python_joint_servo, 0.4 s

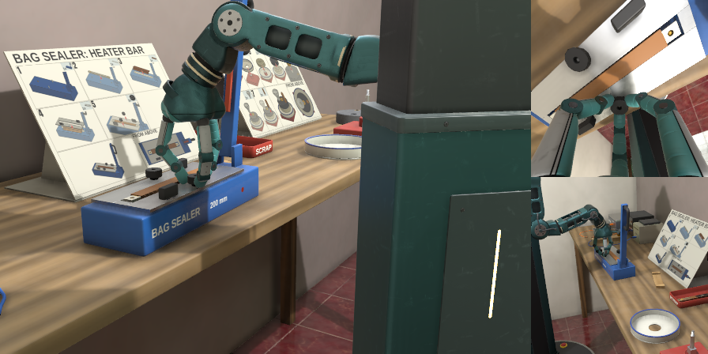R joints -59 -8 113 11 -66 164, 226 282 81, 0 0 -100, -27 -96 0, 20, tips 0 -18 151, 16 9 151, -16 9 151. Torso joints 807. Base. Camera -702 353 326, 95 -19 -26, -20 -98 0
arm.servo_j([-1.035, -0.140, 1.971, 0.185, -1.158, 2.860])
arm.gripper.move(0.020)
arm.move_thumb(0.000, -0.018, 0.151)
arm.move_index(0.016, 0.009, 0.151)
arm.move_middle(-0.016, 0.009, 0.151)
torso.move(0.807)
base.move(0.000, 0.000, 0.000)

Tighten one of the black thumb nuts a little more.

arm.servo_j([-1.028, -0.141, 1.973, 0.222, -1.168, 2.791])
arm.gripper.move(0.025)
arm.move_thumb(0.000, -0.022, 0.152)
arm.move_index(0.018, 0.011, 0.152)
arm.move_middle(-0.019, 0.011, 0.152)
